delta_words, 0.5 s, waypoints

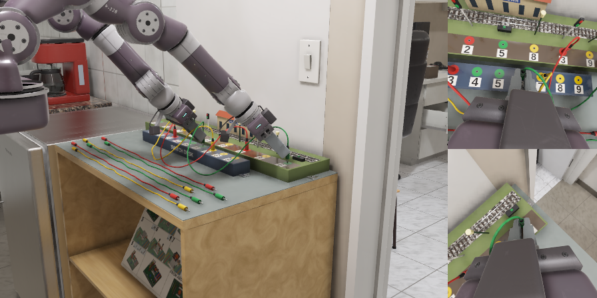R 152 339 1190, 67 74 5, 8 0 -100, 9. L -76 337 1357, 56 73 38, 55 1 -83, 10. Base. Camera 408, 0 27 96, 100 1 0

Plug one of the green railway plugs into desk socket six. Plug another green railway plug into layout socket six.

R down 6 near 1 tipaway 0 close 9 L left 1 down 8 tipaway 0 close 10 B500500500
